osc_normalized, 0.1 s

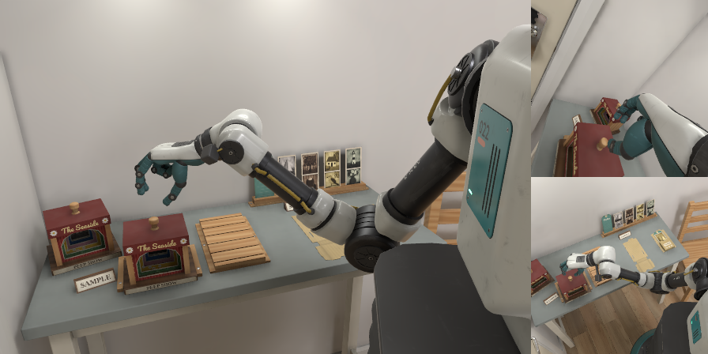R 577 -293 196, 44 3 -90, 90 0 44, 37, tips 15 20 124, 24 72 126, 6 72 125, -10 40 66, -21 39 60. Base. Camera 211 383 526, 19 -91 -38, -98 -20 -2

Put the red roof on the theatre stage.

[-0.026, 0.014, 0.043, 0.000, 0.000, 0.000, 0.25, 0.000, 0.000, 0.000, 0.000, 0.000, 0.000, 0.000, 0.000, 0.000, 0.000, 0.000, 0.000, 0.000, 0.000, 0.000, 0.000, 0.000, 0.000]
